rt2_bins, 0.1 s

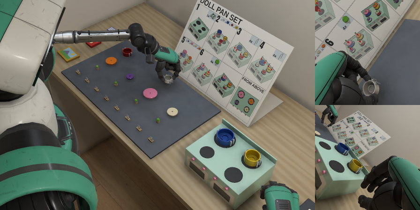R 538 -171 137, 21 46 -87, 36 79 50, 12, tips 15 33 124, 21 60 125, 4 61 125, -12 61 122, -28 63 109. L 507 426 60, 1 0 -100, -100 8 -1, 14, tips 15 -26 124, 15 -66 125, 6 -44 64, -10 -41 57, -21 -40 52. Base. Camera 99 -584 1029, 24 66 -71, 94 -34 0

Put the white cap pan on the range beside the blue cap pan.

0 128 128 128 128 128 128 223 128 128 128 128 128 128 128 128 128 128 128 128 128 128 128 128 112 133 128 128 128 255 128 128 128 128 128 128 128 127 128 128 128 128 128 128 128 128 128 128
